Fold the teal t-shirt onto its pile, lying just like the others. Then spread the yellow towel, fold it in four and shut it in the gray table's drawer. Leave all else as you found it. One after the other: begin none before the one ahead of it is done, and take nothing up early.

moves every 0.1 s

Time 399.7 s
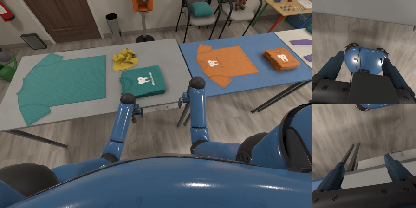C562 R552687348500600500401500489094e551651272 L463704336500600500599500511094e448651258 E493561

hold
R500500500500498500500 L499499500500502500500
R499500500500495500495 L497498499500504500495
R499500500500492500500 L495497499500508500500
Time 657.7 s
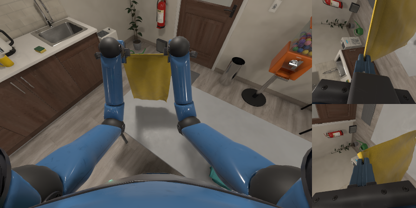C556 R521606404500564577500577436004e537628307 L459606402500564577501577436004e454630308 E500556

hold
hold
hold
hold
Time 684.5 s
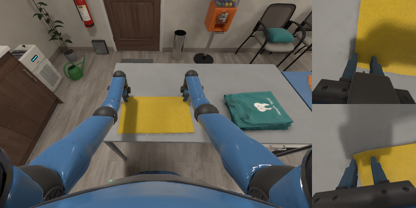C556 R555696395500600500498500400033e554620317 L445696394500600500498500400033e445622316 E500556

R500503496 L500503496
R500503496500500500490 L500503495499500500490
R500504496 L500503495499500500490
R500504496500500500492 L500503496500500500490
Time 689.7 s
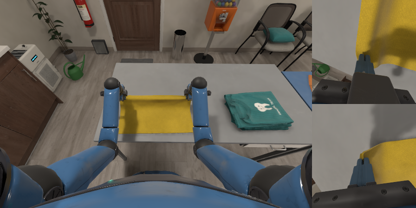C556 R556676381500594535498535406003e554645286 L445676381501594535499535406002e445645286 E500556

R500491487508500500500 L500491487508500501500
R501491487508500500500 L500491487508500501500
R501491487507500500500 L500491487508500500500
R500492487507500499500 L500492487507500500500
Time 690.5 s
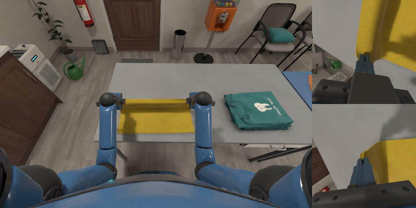C556 R556670369501584555499555416003e554652264 L445670368501583555498555417002e445653264 E500556

R500498486506500500500 L499497486506500500500
R500498488505500500500 L499497488505500500500
R500498491504500500500 L500498491504500500500
R500498493503500500500 L500499494503500500500
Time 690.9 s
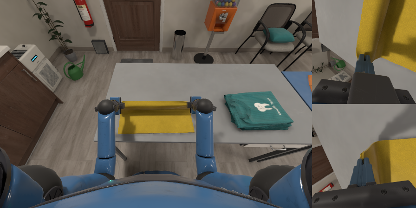C556 R556669364501579561499561421003e553654255 L445669363501580561498561420002e445654255 E500556

L500499496
hold
hold
hold
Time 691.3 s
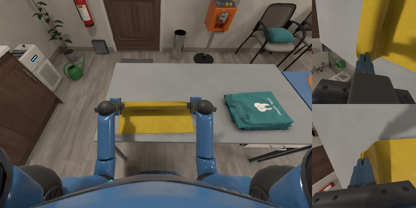C556 R556669363501579561499561421003e553654254 L445669363501579561498561421002e445654253 E500556

hold
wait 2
R501501497501500500500 L500501498501499500500
R501502494502500500500 L500502495503499500500
R500502490504500500500 L499503490504500500500
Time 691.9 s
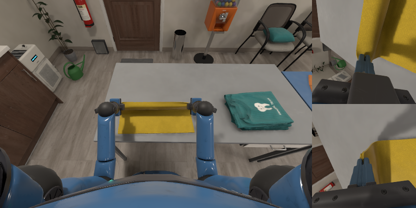C556 R556670362501578562499562422003e553654251 L445669362501578562499562422002e445654251 E500556

R500503487505500500500 L499503487504500500500
R501504486505500500500 L500504485505500500500
R501504485505500500500 L500505484505500501500
R501505484505500500500 L500505484505500501500
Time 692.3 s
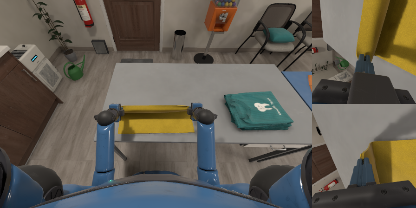C556 R556671356500574568499568426003e553654241 L445671356501574568499568426002e445654240 E500556

R501505485506501499500 L500505485506500500500
R501507486505501499500 L499507485505500500500
R500509486505500500500 L499509486505500500500
R500510487505500500500 L500510487505500500500
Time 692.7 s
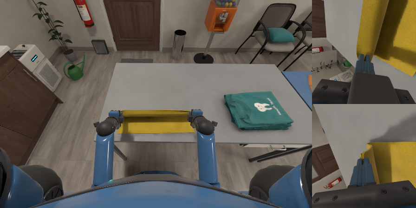C556 R556675349501568573499573432003e553653229 L445675349501568573499573432002e446653228 E500556

R501510487504500500500 L500511487504500500500
R500511487504500500500 L500511487504500500500
R500511488504500500500 L500511487504500500500
R500511488504500500500 L499511488504500500500
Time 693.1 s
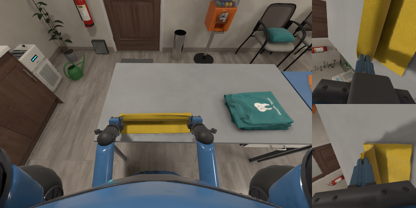C556 R556680344501564577499577436003e552651219 L445679343501564577499577436002e446650218 E500556

R500512488504500500500 L499512488504500500500
R500513489503500500500 L500513489503500500500
R500513491503500500500 L500513491503500500500
R500513492 L500513491
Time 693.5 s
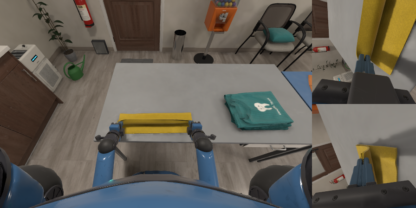C556 R556685339501560580499580440003e552648212 L445685338502560580499580440002e447648212 E500556

R500512492502500500500 L499512492502499500500
R501509494 L499509494
R501506496502500499500 L500506496502500500500
R500503497
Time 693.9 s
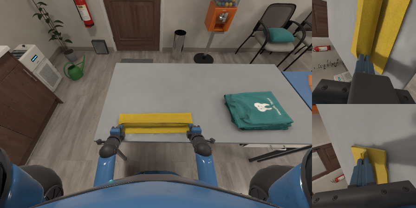C556 R556690336501557582499582443003e552647209 L444689336502557582499582443002e447646208 E500556

R500501499500500500500
hold
L499500500
hold
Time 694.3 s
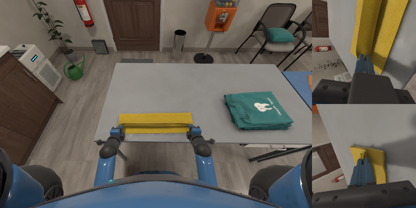C556 R556690336501558582499582442003e552647209 L444690336502557582499582443002e447646208 E500556

hold
hold
hold
R500502498 L500502498
R500504497 L500504496
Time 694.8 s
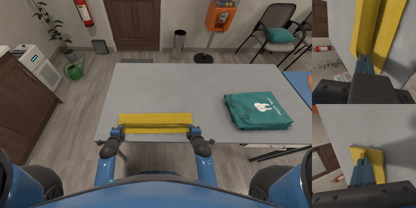C556 R556691335501558582499582442003e552647208 L444690335502557582499582443002e447646208 E500556

R500505496 L500505496
R500505496 L500505497
L500503498
hold
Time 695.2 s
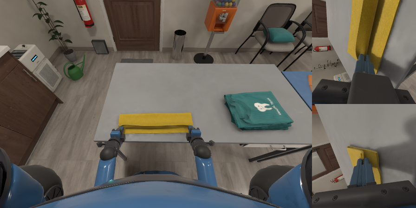C556 R556692334501558582499582442003e552646207 L445692334502557582499582443002e447646207 E500556

L500500500
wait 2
R501500499499500500510 L500499499499500500510
R501499498498500500509 L500499498498500500500
R500499498498500500500 L500499498498500501500
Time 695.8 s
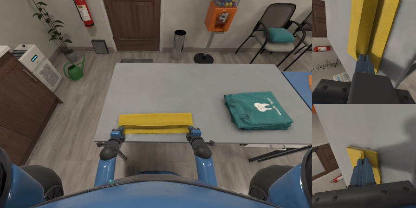C556 R556692334501559581499581441003e551646207 L445692333502559581499581441002e447645207 E500556

R500499497498500500515 L499499498498500501516
R500499497498500500500 L500500497497500500500
R500499498498500500500 L500500497
L500499499499500500500
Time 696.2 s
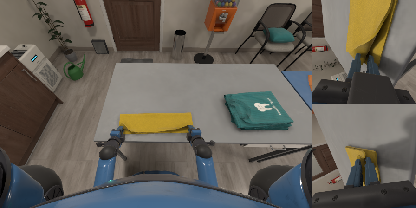C556 R556692333501561579499579439012e551646207 L445692332501561579499579439018e447645207 E500556

hold
hold
hold
hold
R500500497498500500500 L500500498498500500500
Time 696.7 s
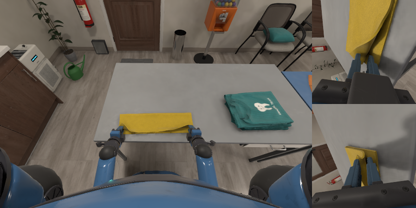C556 R556692333501562578499578438018e551646207 L445692332501562578499578438018e447645207 E500556

R500500495496500500500 L500500495496500500500
R500501492494500500500 L500500492494500500500
R500501489493500500503 L500501489492500500500
R500501487491500500500 L500501487491500500500
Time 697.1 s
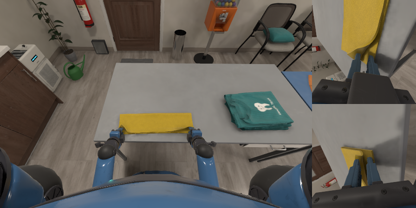C556 R556692329501569572499572431018e551646207 L445692328501570572499572430018e447645206 E500556

R500500486490500500500 L500501486491500500500
R500500485490500500500 L500500485491500500500
R500500485491500500500 L499500485490500500503
R500498487492500500500 L499499486491500500500
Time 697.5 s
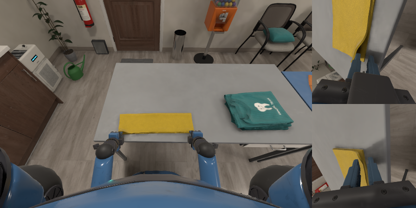C556 R556692322501579561499561421021e551646206 L444692322501579561498561421018e447645206 E500556

R499497488492501500503 L500496488492500500506
R499493492493500500500 L500492492493500500500
R500489495494500500504 L500489495494500500503
R501487497495500500500 L500488497495500500500
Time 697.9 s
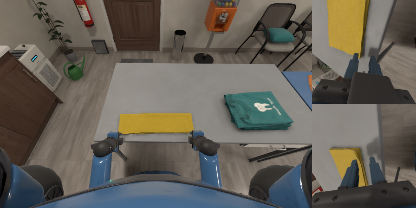C556 R555688319501585553498553415028e552646208 L444688318501585553498553415027e447646207 E500556

R500487497495500500503 L500488497495500500504
R500488497495500500500 L500488496495500500500
R500488496495500500503 L500488496495500500500
R500488496495500500500 L500488497495500500500
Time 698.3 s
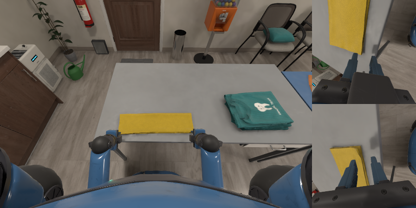C556 R555683317501589547498547411034e552648211 L444683316501589546498546411031e447647211 E500556

R500489497496500500500 L500489497496500500504
R500493498496500500500 L500492498497500500500
R500495499 L500495499498500500500
R500497499499500500500
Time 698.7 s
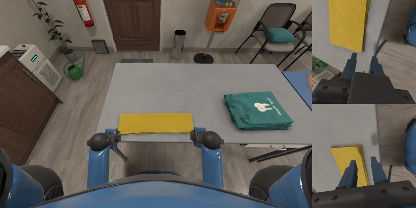C556 R555680316501590543498543410034e552649214 L444680315501590543498543410035e447648213 E500556

R500499499
hold
L500499500
L501499500499499500500
R502499501 L506499503499498499500
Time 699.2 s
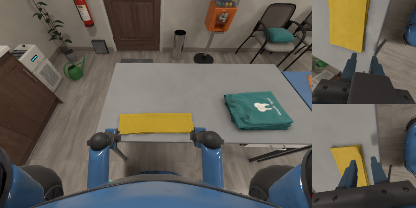C556 R555680316501591542498542409034e552649215 L444679315501591542499542409035e446649214 E500556

R505498503500501500503 L512499506498496499503
R508497504 L518497509497493498500
R510497505500502499500 L524496511497490496505
R512496506500503499500 L529496514496489496500
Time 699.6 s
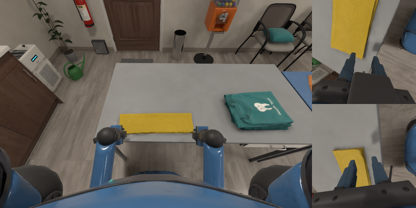C556 R559679318502591542497542409037e551650217 L452678319500592539510539408040e442651222 E500556

R513496507500502499500 L531496515495488496500
R514496507500502499500 L532496515495488495500
R514495507500503499500 L532495515495488495504
R513495506499503499500 L532495515495487495500
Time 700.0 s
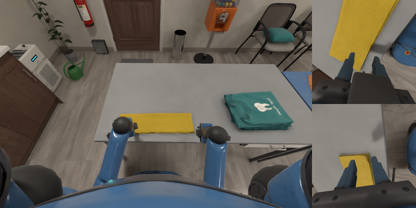C556 R565677320505591542494542410037e549651222 L466677326499595532529530409044e443654239 E500556

R513496506500502499503 L533495515495487495500
R514496506500502499500 L533496515495488495500
R514495506500503499504 L533496514496488496500
R515495505500503499500 L533498512496487497500
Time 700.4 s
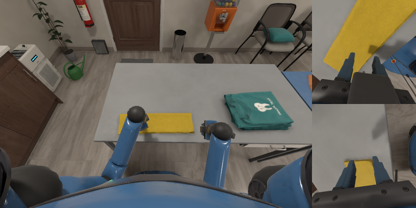C556 R571675323508591542491542410041e549653227 L481675332500597524549522415044e449654254 E500556

R516496504500503500500 L534500509496486497500
R516496503500504500500 L535500508497486497500
R515497503500504500500 L535500508497486497500
R515496503500504500500 L535501509497486497500
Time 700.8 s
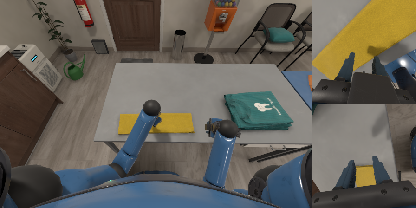C556 R578673325510591541486542410041e549653232 L497675336499598519567515427044e458652265 E500556

R516496503500503500503 L535501509497487497500
R516497504500503499500 L535500508496487497500
R516496504500504499500 L535500508496486497500
R516496503500504500500 L535500509497486498500
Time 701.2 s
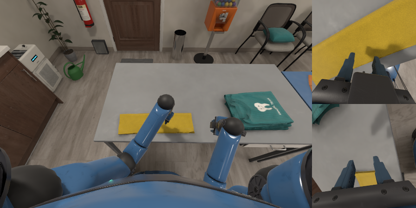C556 R585672326513591540482542411044e550654237 L513675340499599513581508442044e467647274 E500556

R516496503500504500500 L535500509497486498500
R516497503500504500500 L535500508497486497500
R516496503500503500500 L535501508497486497500
R517496501500503499500 L535504506497486498500
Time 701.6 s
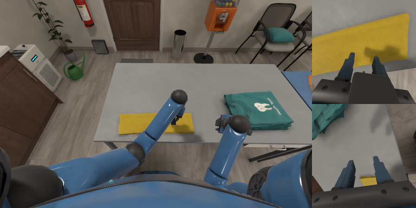C556 R592670328514591540477542412044e551654242 L528676344499600508592503461044e478641282 E500556

R520496498500504499500 L535507503497486499500
R522496496499504499500 L535509501497486499500
R521496496499504499500 L534510501498486499500
R520496497500504499500 L531510501498486499500
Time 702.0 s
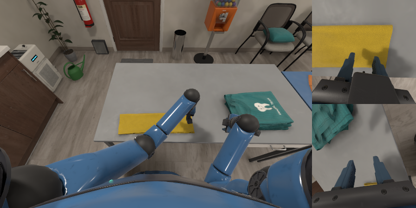C556 R602668326518591538472542414044e553654246 L544680344499600503598502483044e488632287 E500556

R518497497500503499500 L528508501498488499500
R514497497500502499500 L522506501498491499500
R509498498500502500500 L515504500499494499500
R504499499 L507502500500497499500
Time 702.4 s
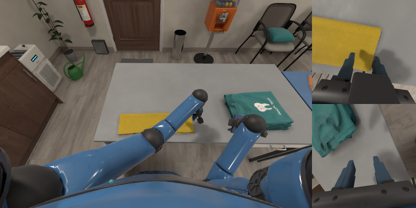C556 R608667325520591537469542415044e555654248 L554683344499600500600501497044e495625291 E500556

hold
hold
hold
hold
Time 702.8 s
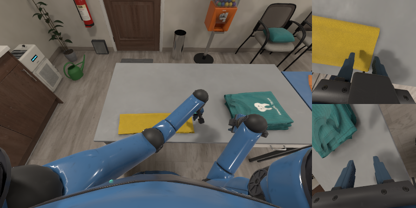C556 R608667325520591537469542415044e555654248 L555683345500600500600500498044e495625291 E500556

L500502500500499500500
L500505500
L500507500
L501509501
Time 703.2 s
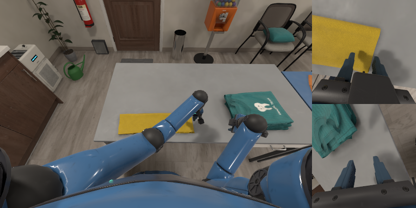C556 R608667325520591537469542415044e555654248 L555685345500600500600500499044e495625291 E500556

L501511501500499500500
L500511500
L500512500
L500512500
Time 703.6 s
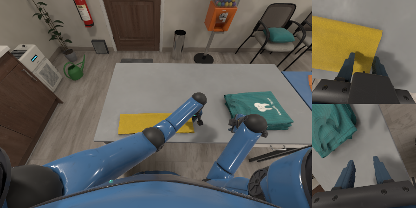C556 R608667325520591537469542415044e555654248 L555691345500600500600500500044e496624292 E500556

L500511501
L500510501
L500508500
L500505499
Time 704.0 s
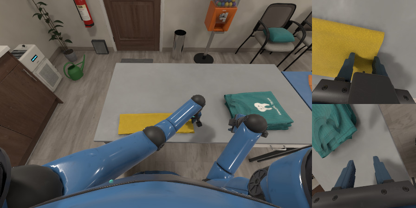C556 R608667325520591537469542415044e555654248 L555695345500600500600500500044e497623292 E500556

L500503499
hold
hold
L498503500500500500492
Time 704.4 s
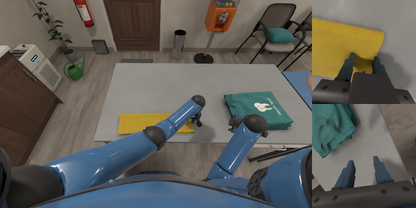C556 R608667325520591537469542415044e555654248 L555695345500600500600500500044e497623293 E500556

L496503500500500500490
L495502499500500500490
L495502499500500500490
L495503499499500500490
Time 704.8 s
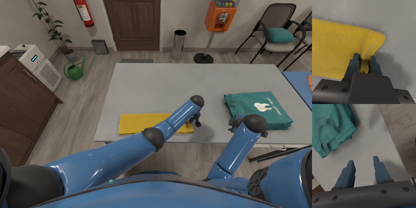C556 R608667325520591537469542415044e555654248 L554695345500600500600500500025e495625292 E500556

L495503500499500500490
L495503500500500501490
L495503499500500501491
L495503499
